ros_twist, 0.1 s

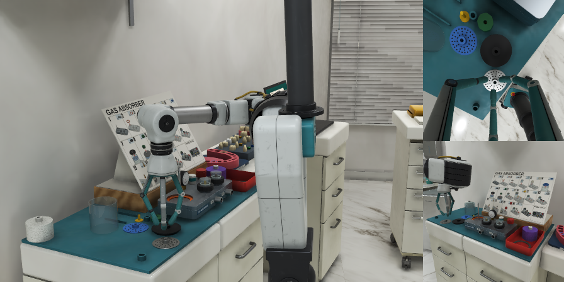R 374 -306 66, 0 0 -100, -98 22 0, 30, tips 0 -21 199, 18 11 199, -19 11 200. Base. Camera -52 1100 665, 19 -95 -24, -98 -20 -1

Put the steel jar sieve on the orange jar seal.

twist: {linear: {x: -0.004, y: 0.013, z: -0.003}, angular: {x: 0.00, y: 0.00, z: 0.00}}
gripper: {position: 0.030}
thumb: {thumb_x: 0.000, thumb_y: 0.000, thumb_z: 0.000}
index: {index_x: 0.000, index_y: 0.000, index_z: 0.000}
middle: {middle_x: 0.000, middle_y: 0.000, middle_z: 0.000}
cmd_vel: {linear: {x: 0.000, y: 0.000}, angular: {z: 0.00}}
